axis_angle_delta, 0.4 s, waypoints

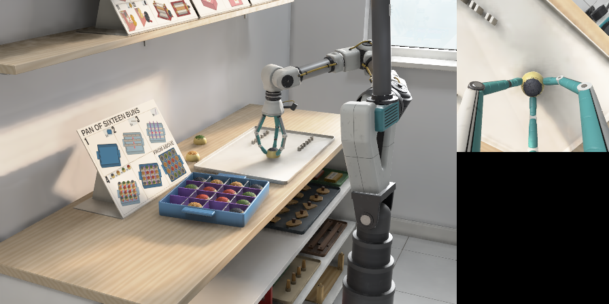R 519 -278 38, 0 0 -100, -24 97 0, 41, tips 0 -29 199, 25 14 199, -20 12 199. Base. Camera -609 1709 821, 53 -79 -33, -83 -55 0

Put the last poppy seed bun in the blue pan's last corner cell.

position: 0.0 5.1 4.5; rotation: -0.07 0.22 0.97 1.5; gripper: 2.6; thumb: 0.0 0.5 -0.1; index: -0.8 -0.3 -0.1; middle: 0.7 -0.5 -0.2
base: 0.0 0.0 0.0
